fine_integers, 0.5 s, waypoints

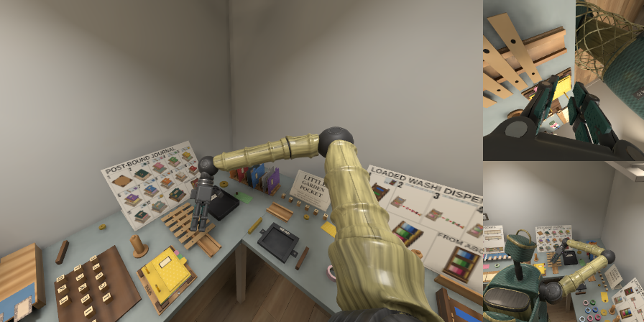R 565 -98 117, -55 44 -71, -77 6 63, 29. Base. Head -29 30. Camera 130 -45 633, 76 -42 -50, -49 -87 0
56501,-9827,11742,17188,-21634,-11088,2899,0,0,0,-5067,5219

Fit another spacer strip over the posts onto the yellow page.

59198,-10494,9602,25029,-18885,-1587,2900,5,2,2,-5061,5219
